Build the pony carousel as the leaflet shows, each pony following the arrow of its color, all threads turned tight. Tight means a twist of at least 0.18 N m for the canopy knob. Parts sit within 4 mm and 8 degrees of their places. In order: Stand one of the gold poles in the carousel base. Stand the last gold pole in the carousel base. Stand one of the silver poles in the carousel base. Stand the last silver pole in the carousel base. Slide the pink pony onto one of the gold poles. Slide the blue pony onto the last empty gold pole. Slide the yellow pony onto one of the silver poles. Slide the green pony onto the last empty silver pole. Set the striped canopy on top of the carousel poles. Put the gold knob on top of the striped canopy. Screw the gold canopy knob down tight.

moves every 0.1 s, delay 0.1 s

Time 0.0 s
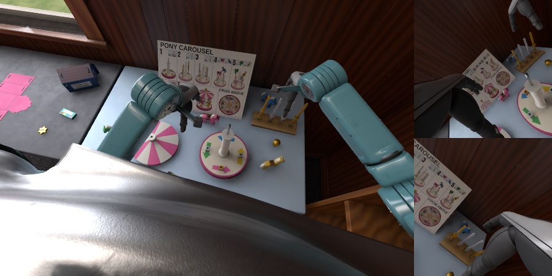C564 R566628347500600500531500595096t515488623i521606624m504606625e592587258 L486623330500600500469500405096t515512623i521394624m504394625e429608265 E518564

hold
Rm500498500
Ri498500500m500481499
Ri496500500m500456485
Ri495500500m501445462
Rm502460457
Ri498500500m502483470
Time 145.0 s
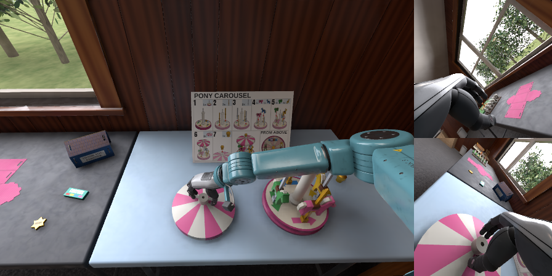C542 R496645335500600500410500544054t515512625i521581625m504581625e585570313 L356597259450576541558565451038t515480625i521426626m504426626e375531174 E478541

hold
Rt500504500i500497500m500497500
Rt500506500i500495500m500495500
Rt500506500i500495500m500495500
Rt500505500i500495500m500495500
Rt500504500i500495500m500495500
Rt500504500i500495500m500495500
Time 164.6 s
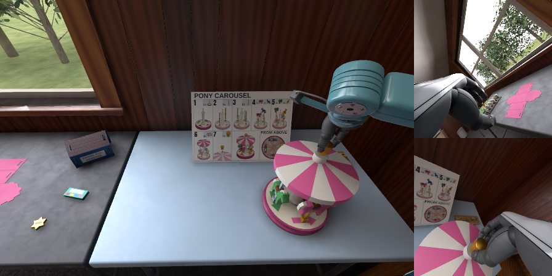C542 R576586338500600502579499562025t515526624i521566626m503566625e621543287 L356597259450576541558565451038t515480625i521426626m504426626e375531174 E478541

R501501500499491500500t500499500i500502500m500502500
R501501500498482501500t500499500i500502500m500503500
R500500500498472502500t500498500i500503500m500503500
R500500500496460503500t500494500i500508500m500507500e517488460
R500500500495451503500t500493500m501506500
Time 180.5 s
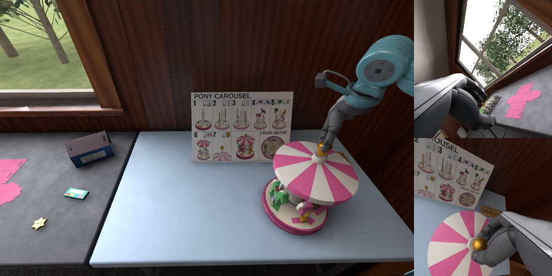C542 R576587338475591467555541573028t515526624i521568626m504568625e623540281 L356598259450576541558565451038t515480625i521426626m504426626e375531174 E478541

R502500497500556499500
R501500496500556500500
R501500496500554500500
R500500496500548500500e496504509
R500500497500540500500e497501507
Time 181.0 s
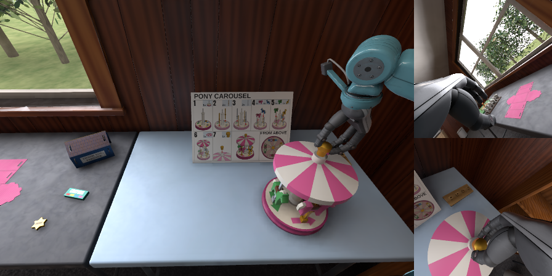C542 R577587338459591503591541494028t515526624i521568626m504568625e621543285 L356597259450576541558565451038t515480625i521426626m504426626e375531174 E478541

R500500498500529500500
R499500499500518500500
R499500499499509500500t500509497i500493498m500497499
Rt500509498
hold
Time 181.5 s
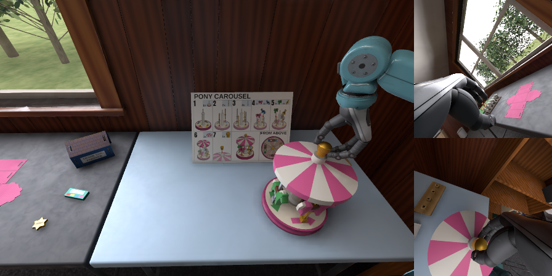C542 R577587338465591521578541453028t515525624i521568626m504568625e620544287 L356598259450576541558565451038t515480625i521426626m504426626e374532174 E478541

Rt501511497
Rt501512497i499492498
Rt500506499i500496499m500498500
Rt500499500i500499500m500499500
R500499500500497500500i500501500m500501500
R500500500501493500500t500498500i500502500m500502500
R500500501501486500500t500498500i500502500m500503500
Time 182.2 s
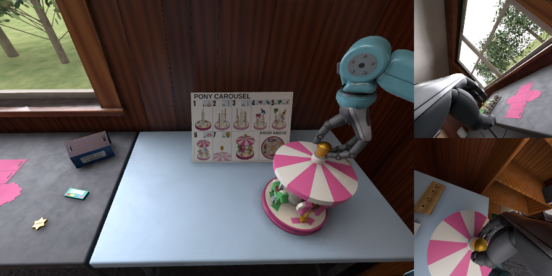C542 R577587338464591520580541455031t515524624i522570626m504569625e620544288 L356598259450576541558565451038t515480625i521426626m504426626e374532174 E478541

R500500502500476500500t500497500i500502500m500503500
R501500503500464500500t500495500i500504500m500504500
R500500504500453500500
R499499504500446500500m500502500
R498500503500444499500m500501500
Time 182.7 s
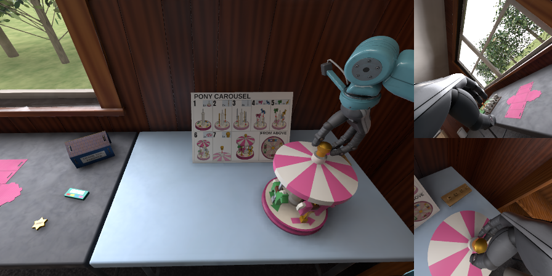C542 R576587338459591496591541508041t515519624i522574626m504574625e621543285 L356598259450576541558565451038t515480625i521426626m504426626e374532174 E478541

R498500503500443500500
R498500503500443500500
R497500502500443500500
R496500501500443500500e502499496
R496500500500443500500e502501497
